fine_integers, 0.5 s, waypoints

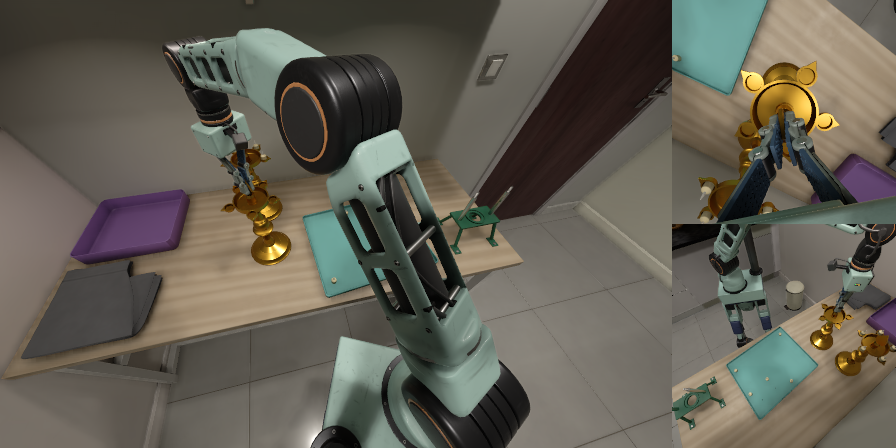R 390 486 1093, 0 -1 -100, -95 31 0, 5. Base. Camera -6 151 1504, 61 13 -78, 21 -98 0
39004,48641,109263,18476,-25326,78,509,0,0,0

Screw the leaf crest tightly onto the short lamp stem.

39023,48661,109253,11609,-29079,168,49,-23,-33,0
